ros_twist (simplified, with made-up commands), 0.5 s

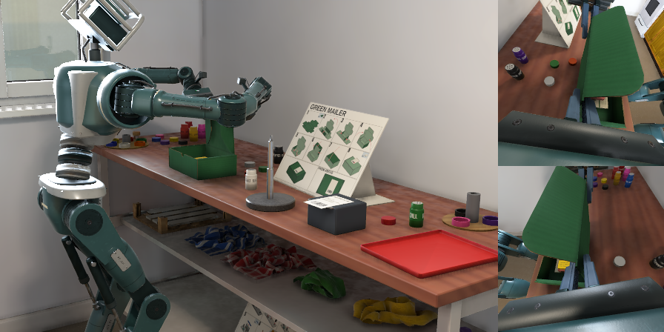R 488 -92 190, -10 75 -65, 98 20 8, 11. L 493 91 190, -1 -76 -64, -100 6 -6, 6. Base. Camera -777 -2150 577, 53 82 -22, 84 -55 1

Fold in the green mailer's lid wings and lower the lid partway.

right_twist: {linear: {x: 0.009, y: 0.001, z: 0.000}, angular: {x: 0.00, y: 0.00, z: -0.16}}
right_gripper: {position: 0.006}
left_twist: {linear: {x: -0.001, y: -0.001, z: 0.000}, angular: {x: 0.00, y: 0.00, z: 0.00}}
left_gripper: {position: 0.000}
cmd_vel: {linear: {x: 0.000, y: 0.000}, angular: {z: 0.000}}
